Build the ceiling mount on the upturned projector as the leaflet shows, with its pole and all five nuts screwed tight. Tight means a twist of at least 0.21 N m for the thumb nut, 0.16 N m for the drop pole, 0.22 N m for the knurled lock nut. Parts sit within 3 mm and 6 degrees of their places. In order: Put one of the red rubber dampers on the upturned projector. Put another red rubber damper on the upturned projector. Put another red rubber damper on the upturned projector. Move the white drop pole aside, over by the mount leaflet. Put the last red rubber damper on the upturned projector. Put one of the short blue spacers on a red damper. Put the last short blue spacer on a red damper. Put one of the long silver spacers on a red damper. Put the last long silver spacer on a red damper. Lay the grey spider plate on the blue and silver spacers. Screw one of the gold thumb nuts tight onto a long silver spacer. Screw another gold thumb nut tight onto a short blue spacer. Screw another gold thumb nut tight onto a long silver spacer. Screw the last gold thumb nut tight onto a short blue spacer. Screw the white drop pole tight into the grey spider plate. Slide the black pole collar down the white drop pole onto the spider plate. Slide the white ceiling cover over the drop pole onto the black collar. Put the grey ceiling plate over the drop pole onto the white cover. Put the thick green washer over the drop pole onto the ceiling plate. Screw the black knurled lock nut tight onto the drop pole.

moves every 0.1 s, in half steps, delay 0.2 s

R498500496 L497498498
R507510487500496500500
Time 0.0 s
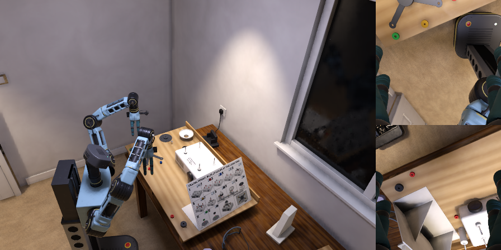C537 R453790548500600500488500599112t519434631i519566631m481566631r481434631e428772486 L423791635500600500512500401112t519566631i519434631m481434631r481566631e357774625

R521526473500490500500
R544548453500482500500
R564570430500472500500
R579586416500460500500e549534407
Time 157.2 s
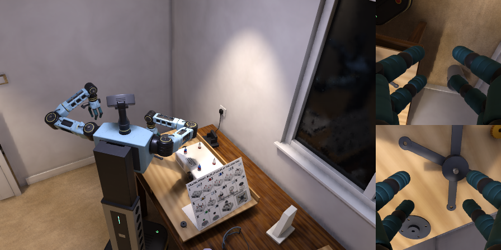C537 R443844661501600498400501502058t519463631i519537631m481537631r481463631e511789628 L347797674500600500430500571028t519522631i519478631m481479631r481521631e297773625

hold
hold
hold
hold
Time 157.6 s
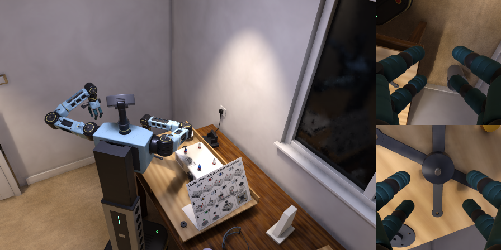C537 R436853664501600499400501501058t519463631i519537631m481537631r481463631e505793630 L347797674500600500430500571028t519522631i519478631m481479631r481521631e297773625

R500500498
R502512498
R502534498502500502500
R502558498
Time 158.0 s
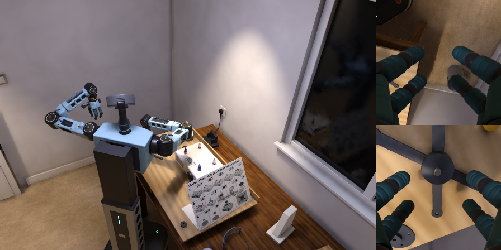C537 R436853664501600500400501501058t519463631i519537631m481537631r481463631e505793630 L347797674500600500430500571028t519522631i519478631m481479631r481521631e297773625

R502576498
R502582498
R503578497
R503560497
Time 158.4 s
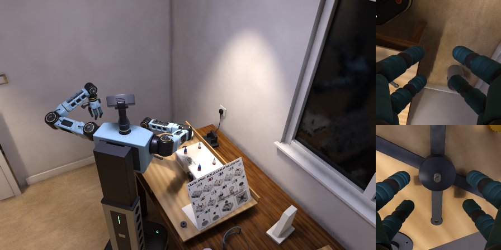C537 R436861664500600500400500501058t519463631i519537631m481537631r481463631e504797629 L347797674500600500430500571028t519522631i519478631m481479631r481521631e297773625

R501536496
hold
hold
hold
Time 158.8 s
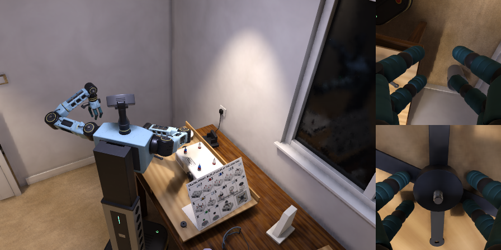C537 R437871664500600500400500501058t519463631i519537631m481537631r481463631e503802628 L347797674500600500430500571028t519522631i519478631m481479631r481521631e297773625

hold
Rt500512500i500488500m500488500r500512500
hold
Rt500512500i500488500m500488500r500512500
Rt500503499i500495499m500495498r500505499
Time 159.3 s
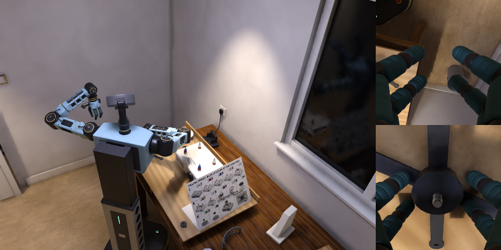C537 R436872664500600500400500501053t519466631i519535631m481535631r481465631e503802628 L347797674500600500430500571028t519522631i519478631m481479631r481521631e297773625

Rt500511496i500481494m500481493r500519494
Rt500520492i500468487m500468486r500532487
Rt500522492i500465485m500466485r500534485
Ri500467486
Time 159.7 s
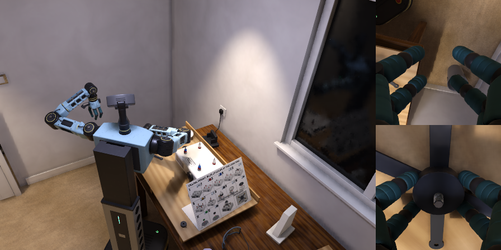C537 R437872664500600500400500501039t519473630i519528631m481527631r481473631e503802628 L347797674500600500430500571028t519522631i519478631m481479631r481521631e297773625

Ri500467486
Rr500532486
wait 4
R502496498
hold
hold
R503470497e503482507
R507444495e511470507
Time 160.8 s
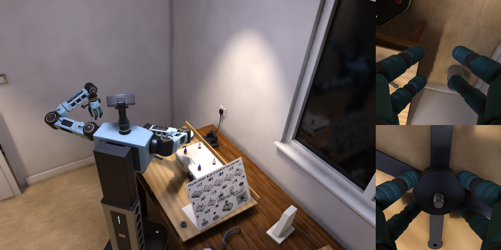C537 R437872664500600500400500501037t519474630i519527630m481527630r481474630e503802628 L347797674500600500430500571028t519522631i519478631m481479631r481521631e297773625

R523410489e530454503
R545390481
R576388470
R603398460
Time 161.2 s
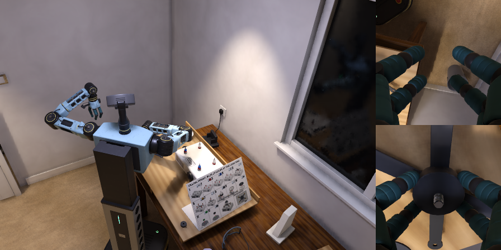C537 R438863664500600501400500501037t519474630i519527630m481527630r481474630e505798628 L347797674500600500430500571028t519522631i519478631m481479631r481521631e297773625

R624414452498500498500
R635426448
R639436445
R642440444
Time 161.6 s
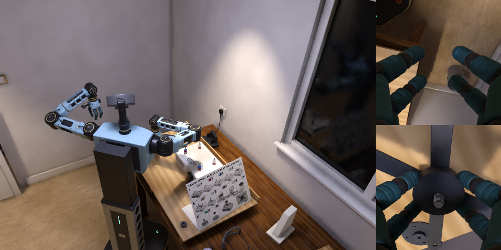C537 R454847658499600501400499501037t519474630i519527630m481527630r481474630e519790621 L347797674500600500430500571028t519522631i519478631m481479631r481521631e297773625

R642442444
R641440446
R641442446
R642442444
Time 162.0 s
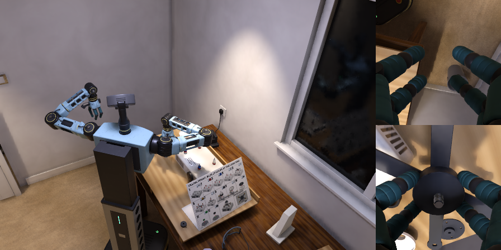C537 R477838650500600501400500501037t520474630i519527630m481527630r481474630e535784603 L347797674500600500430500571028t519522631i519478631m481479631r481521631e297773625

R642442444
R642442444
R642444444
R642452444i501467485m501467486r501532486
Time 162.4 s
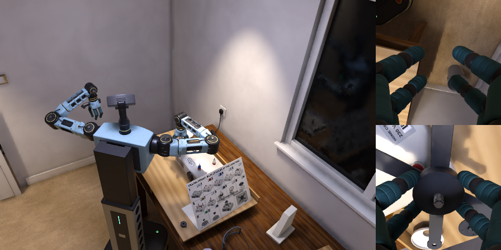C537 R500829641500600501400500501037t520474630i519527630m481527630r481474630e543779581 L347797674500600500430500571028t519522631i519478631m481479631r481521631e297773625

R635480446
R622512452
R588540464
R552552479
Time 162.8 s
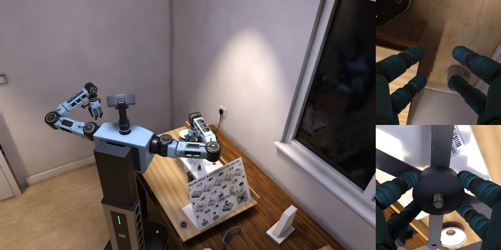C537 R522823633500600501400499501037t520474630i519527630m481527630r481474630e544775561 L347797674500600500430500571028t519522631i519478631m481479631r481521631e297773625

R523542489i501467485m501467486r501532486
Ri501467485m501467486r501532486
Ri501467485m501467486r501532486
Ri501467485m501467486r501532486
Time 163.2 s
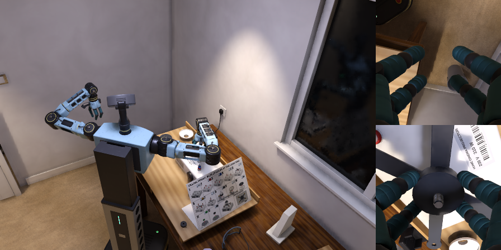C537 R531830630500600500400500501037t520474630i519527630m481527630r481474630e543775554 L348797674500600500430500571028t519522631i519478631m481479631r481521631e297773625

Ri501467485m501467486r501532486
Ri501467485m501467486r501532486
Ri502467485m502467486r502532486
Ri502467485m502467486r502532486
R498498500i502467485m502467486r502532486
Ri502467485m502467486r502532486
R496498499i502467485m502467486r502532486
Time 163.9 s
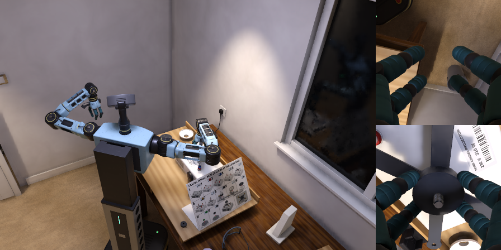C537 R531831629500600500400500501037t520474630i519527630m481527630r481474630e542775553 L348797674500600500430500571028t519522631i519478631m481479631r481521631e297773625

Ri502467485m502467486r502532486
Rt498520494i502467486m502467486r502532486
Ri502467485m502467486r502532486
Ri502467485m502467486r502532486
R500500498i502467485m502467486r502532486
R500504498500496500500i502467485m502467486r502532486
R500510498500494502500i502467485m502467486r502532486
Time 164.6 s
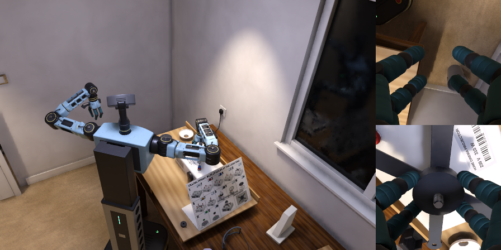C537 R531831630500600500400500501037t519474630i519527630m481527630r481474630e543775554 L348797674500600500430500571028t519522631i519478631m481479631r481521631e297773625

R498512500500494500500i502467485m502467486r502532486
R498512500500494500500i502467485m502467486r502532486
R498512498500494500500i502467485m502467486r502532486
R498512498i502467485m502467486r502532486
